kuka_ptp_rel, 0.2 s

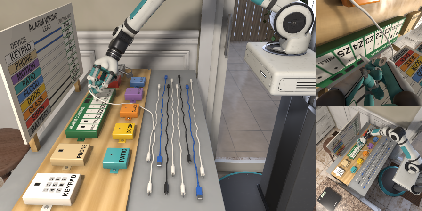R joints 12 53 84 65 42 -88, 766 9 929, 42 53 -73, 75 24 61, 14, tips 0 31 91, 6 1 141, -1 -5 126, -6 7 143, 16 6 107. Torso joints 734. Base. Camera 471 915 1377, 4 -87 -49, -100 -4 -1

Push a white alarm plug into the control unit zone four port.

PTP_REL {A1 -0.04, A2 -0.06, A3 0.04, A4 -0.21, A5 -0.14, A6 0.17}
GRIP(17.8)
